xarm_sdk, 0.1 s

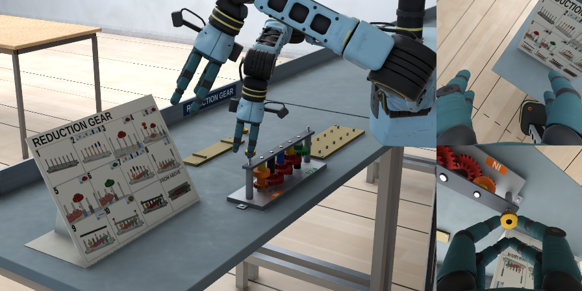R 436 57 149, 17 1 -98, -8 100 -1, 18, tips 19 -17 130, 19 17 131, -19 6 127, -19 -6 127. L 487 466 402, 47 6 -88, 13 -99 0, 112, tips 19 66 131, 19 -66 131, -19 -66 131, -19 66 131. Base. Camera 238 1658 733, 15 -93 -34, -99 -16 0
right.set_servo_cartesian([435.7, 57.5, 149.1, -179.6, 10.0, -175.1])
right.set_gripper_position(137)
right.move_thumb(19.0, -17.2, 130.1)
right.move_index(18.6, 17.0, 130.6)
right.move_middle(-18.6, 5.9, 127.1)
right.move_ring(-18.6, -5.6, 127.0)
left.set_servo_cartesian([487.3, 465.7, 401.8, 179.9, -28.1, 7.8])
left.set_gripper_position(850)
left.move_thumb(18.6, 66.1, 131.0)
left.move_index(18.6, -66.1, 131.0)
left.move_middle(-18.6, -66.1, 131.0)
left.move_ring(-18.6, 66.1, 131.0)
base.move(0.0, 0.0, 0.0)

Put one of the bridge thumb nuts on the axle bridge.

right.set_servo_cartesian([437.1, 55.6, 144.9, -180.5, 9.3, -175.2])
right.set_gripper_position(27)
right.move_thumb(18.9, -4.0, 125.1)
right.move_index(18.6, -5.8, 119.8)
right.move_middle(-18.6, -3.5, 122.5)
right.move_ring(-18.6, 3.8, 122.4)
left.set_servo_cartesian([487.4, 465.6, 401.8, 179.9, -28.1, 7.8])
base.move(-0.2, 0.2, 0.0)
